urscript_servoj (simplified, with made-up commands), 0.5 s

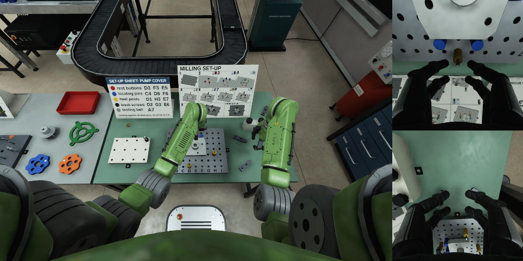R joints 16 -29 75 58 133 131 -61, 437 -297 121, 0 0 -100, -100 4 0, 29, tips 18 -23 147, 18 23 147, -18 23 146, -18 -23 147. L joints -27 5 25 72 140 102 85, 556 2 71, 34 0 -94, -1 100 0, 34, tips 18 26 147, 18 -25 147, -18 -24 147, -18 24 147. Torso joints 837. Base. Head 0 60. Camera 100 -1 817, 50 0 -87, 0 -100 0
right: servoj([0.2729, -0.5138, 1.3110, 1.0154, 2.3155, 2.2789, -1.0628])
right: rq_move(196)
right: set_thumb([0.018, -0.023, 0.147])
right: set_index([0.018, 0.023, 0.147])
right: set_middle([-0.018, 0.023, 0.146])
right: set_ring([-0.018, -0.023, 0.147])
left: servoj([-0.4640, 0.0838, 0.4401, 1.2643, 2.4353, 1.7794, 1.4790])
left: rq_move(185)
left: set_thumb([0.018, 0.026, 0.147])
left: set_index([0.018, -0.025, 0.147])
left: set_middle([-0.018, -0.024, 0.147])
left: set_ring([-0.018, 0.024, 0.147])
set_torso([0.837])
set_base([0.000, 0.000, 0.0000])
set_head([-0.0009, 1.0463])

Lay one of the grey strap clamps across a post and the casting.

right: rq_move(195)
right: set_ring([-0.018, -0.023, 0.146])
left: servoj([-0.2861, -0.1168, 0.6697, 1.4320, 2.3095, 2.1686, 1.0899])
left: set_thumb([0.018, 0.026, 0.146])
left: set_middle([-0.018, -0.025, 0.147])
set_base([0.000, 0.000, -0.0001])
set_head([-0.0009, 1.0446])
